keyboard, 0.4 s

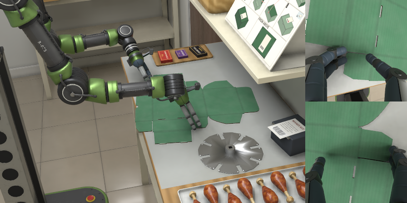R 76 967 1414, 34 92 20, 23 13 -97, 126, tips 0 -75 146, 12 74 147, -12 76 146. L -88 969 1686, 41 89 -20, 7 -25 -97, 38, tips 0 29 146, 12 -28 147, -12 -26 146. Base. Camera 996, -4 54 84, 100 7 0

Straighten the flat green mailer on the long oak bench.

R> a4 w24 L> a39 w3 z2 middle 0 -1 0
